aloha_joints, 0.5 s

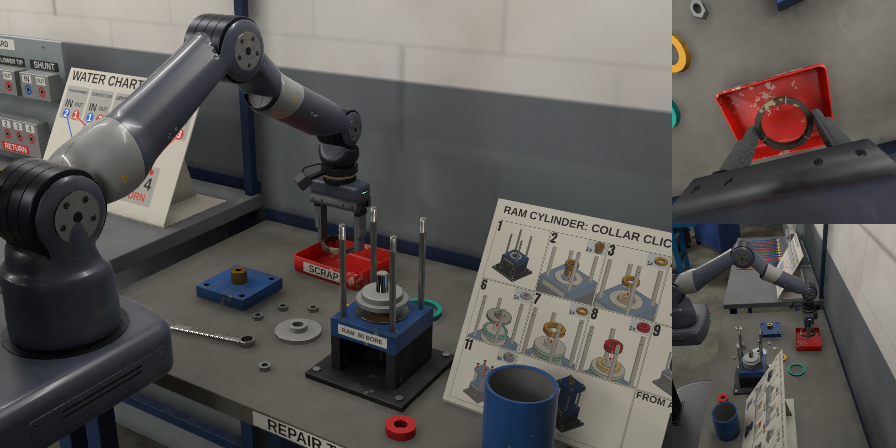R joints 2 70 48 0 63 1, 677 -23 64, 0 0 -100, 5 100 0, 78. Torso joints 561. Base. Camera -528 -850 665, 77 53 -36, 57 -82 -2
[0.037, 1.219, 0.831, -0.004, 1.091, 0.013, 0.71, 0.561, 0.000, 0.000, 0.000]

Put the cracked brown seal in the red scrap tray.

[0.053, 1.258, 0.806, 0.000, 1.070, 0.022, 0.58, 0.561, 0.000, 0.000, 0.000]
